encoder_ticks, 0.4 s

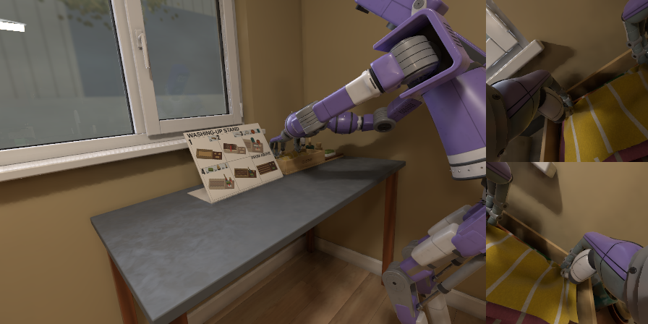R joints 74 20 -46 69 12 -53 42, 713 -139 77, 26 -1 -97, 97 -3 26, 0, tips 15 39 123, 21 51 125, 4 52 124, -13 54 122. L joints 90 13 -75 59 19 -50 62, 718 36 78, 26 -1 -97, -97 3 -26, 0, tips 16 -38 122, 22 -52 125, 3 -49 124, -13 -54 122. Torso joints 420. Base. Camera -163 968 329, 77 -60 -21, -63 -77 -8
2894,2272,1529,2828,2181,1448,2523,0,15,39,123,21,51,125,4,52,124,-13,54,122,3071,2198,1189,2725,2265,1483,2756,0,16,-38,122,22,-52,125,3,-49,124,-13,-54,122,420,0,0,2048

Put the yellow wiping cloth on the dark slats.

2893,2273,1529,2831,2181,1447,2523,25,15,27,124,21,66,125,4,67,125,-12,67,121,3071,2197,1189,2722,2265,1485,2756,25,14,-26,124,21,-67,125,4,-67,126,-12,-66,122,420,0,0,2048
